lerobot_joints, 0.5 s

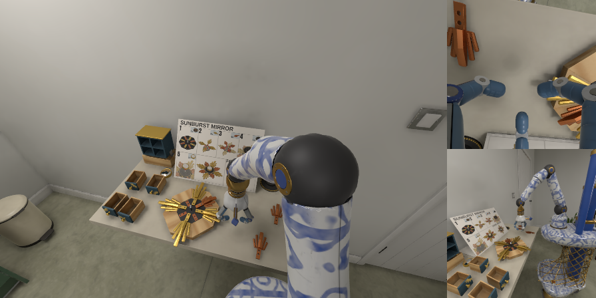R joints -20 19 0 121 1 39 -38, 418 130 70, 0 1 -100, 54 84 1, 46, tips 0 -31 133, 26 16 133, -26 16 132. Torso joints 501. Base. Camera 26 155 717, 78 4 -63, 5 -100 0
{"j1.pos": -19.9, "j2.pos": 19.1, "j3.pos": -0.3, "j4.pos": 121.3, "j5.pos": 0.9, "j6.pos": 39.1, "j7.pos": -38.4, "grip.pos": 32, "thumb_x.pos": 0.0, "thumb_y.pos": -31.4, "thumb_z.pos": 132.8, "index_x.pos": 26.5, "index_y.pos": 15.6, "index_z.pos": 132.8, "middle_x.pos": -26.0, "middle_y.pos": 15.9, "middle_z.pos": 132.4, "t1.pos": 501.0, "forward.pos": 0.0, "left.pos": 0.0, "turn_left.pos": 0.0}

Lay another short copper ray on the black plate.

{"j1.pos": -7.6, "j2.pos": 15.1, "j3.pos": 0.8, "j4.pos": 139.5, "j5.pos": -0.6, "j6.pos": 25.7, "j7.pos": -65.3, "grip.pos": 32, "thumb_x.pos": 0.0, "thumb_y.pos": -31.7, "thumb_z.pos": 132.6, "index_x.pos": 26.4, "index_y.pos": 15.4, "index_z.pos": 133.0, "middle_x.pos": -26.8, "middle_y.pos": 15.8, "middle_z.pos": 132.4, "t1.pos": 501.0, "forward.pos": 0.1, "left.pos": -0.1, "turn_left.pos": 0.0}
